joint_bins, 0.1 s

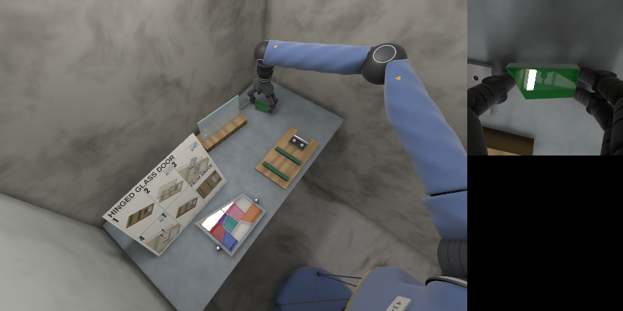R joints 105 42 -129 60 -70 24 -79, 918 -589 26, 0 1 -100, -99 -13 0, 76, tips 0 -50 177, 15 49 178, -15 49 178. Torso joints 656. Base. Camera 465 131 990, 34 -35 -88, -77 -64 -4

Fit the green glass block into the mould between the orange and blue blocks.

130 128 128 129 127 128 128 103 128 128 128 128 128 128 128 128 128 128 128 128 128
